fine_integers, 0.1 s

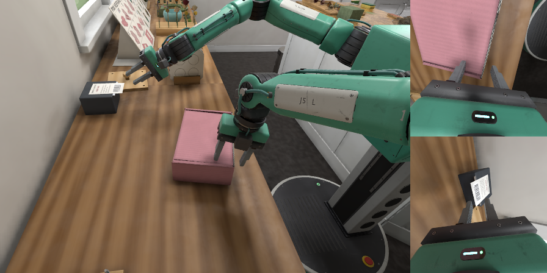R 865 -334 916, 86 1 -50, 50 0 86, 30. L 592 65 880, 18 -4 -98, -96 23 -19, 60. Base. Camera 740 443 1310, -15 -73 -67, -99 16 5
86504,-33439,91584,15807,15968,9218,3000,59216,6539,88028,-18704,23628,-2179,6047,0,0,0

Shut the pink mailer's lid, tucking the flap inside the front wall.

86565,-33395,91544,15813,15961,9215,3000,59186,6567,87577,-18754,23710,-2020,6023,1,3,0
